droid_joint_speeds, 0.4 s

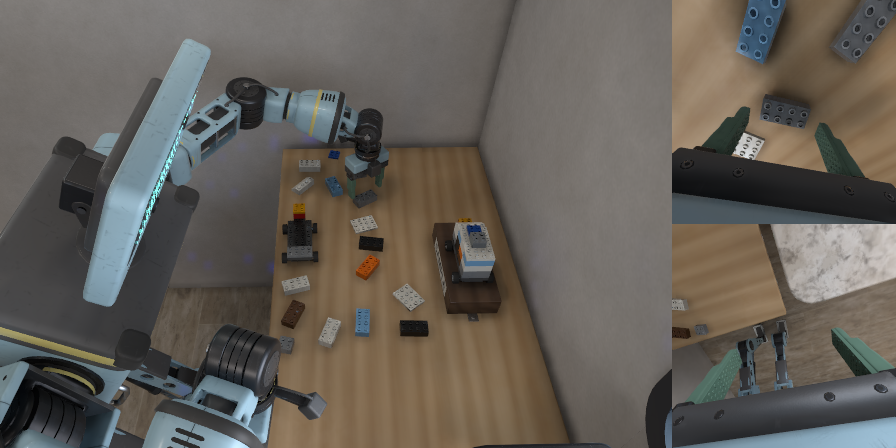R joints 150 52 -91 125 -62 98 -106, 377 -211 295, 0 0 -100, 0 -100 0, 110. L joints 118 69 -100 73 -86 78 -50, 521 558 53, 0 -1 -100, 81 59 -1, 80. Torso joints 363. Base. Camera 502 -498 1066, -4 67 -74, 100 6 0

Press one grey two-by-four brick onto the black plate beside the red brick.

[0.00, 0.00, 0.00, 0.00, 0.00, 0.00, 0.00, 0.00, 0.00, -0.05, -0.15, -0.06, 0.06, -0.14, -0.02, 0.27, -0.001, 0.000, 0.000, 0.000]
